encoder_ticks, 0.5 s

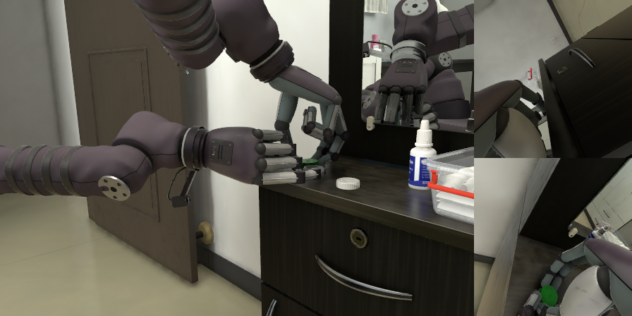R joints 53 47 63 99 -106 66 90, 694 -409 639, 4 1 -100, 72 -69 3, 21, tips 15 24 139, 25 58 140, 7 61 140, -9 37 58, -23 36 51. L joints 1 110 78 73 -141 9 -57, 674 -416 634, 81 -57 -12, 58 82 0, 32, tips 15 -8 140, 15 -73 140, 7 -38 66, -9 -36 57, -23 -36 52. Torso joints 182. Camera 92 -680 789, 81 54 -21, 55 -84 -4
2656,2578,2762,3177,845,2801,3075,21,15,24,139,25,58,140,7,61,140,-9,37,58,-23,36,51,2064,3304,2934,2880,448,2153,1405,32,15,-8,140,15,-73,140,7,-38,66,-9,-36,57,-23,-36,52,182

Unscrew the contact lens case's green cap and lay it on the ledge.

2656,2577,2762,3181,844,2800,3079,5,20,73,116,20,36,130,5,34,125,-9,37,58,-23,36,51,2064,3302,2931,2880,452,2150,1405,17,16,-26,138,17,-54,135,7,-38,66,-9,-35,58,-23,-36,52,182
